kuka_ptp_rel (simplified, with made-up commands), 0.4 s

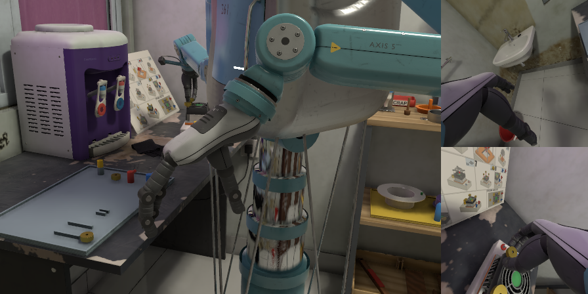R joints -5 9 91 97 -13 -76 37, -47 -683 841, 0 0 -100, -59 -81 0, 27, tips 16 26 125, 24 68 125, 6 67 125. L joints -21 56 3 134 29 -64 38, 350 340 921, 0 0 -100, -100 0 0, 96, tips 15 12 123, 21 -106 124, 4 -106 125. Torso joints 379. Base. Camera 533 788 1163, -41 -86 -31, -90 43 2

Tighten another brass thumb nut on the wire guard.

R: PTP_REL {A1 -20.47, A2 -0.86, A3 -3.54, A4 -4.50, A5 45.28, A6 13.65, A7 -41.48}
R: GRIP(26.1)
R: SET_middle({middle_x 0.0, middle_y 1.1, middle_z 0.6})
